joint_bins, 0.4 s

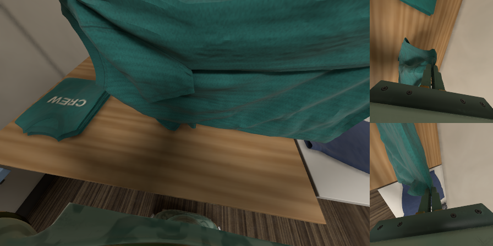R joints 157 69 -82 117 -130 136 -93, 414 -336 456, 67 -4 -74, 74 2 67, 4. L joints 150 59 -84 119 -121 124 108, 446 259 412, 60 -1 -80, 80 -1 60, 4. Torso joints 224. Base. Head 9 54. Camera 189 11 447, 58 9 -81, 15 -99 0

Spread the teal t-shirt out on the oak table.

138 115 133 111 124 128 126 0 143 132 148 111 109 152 95 5 128 128 128 128 128 128
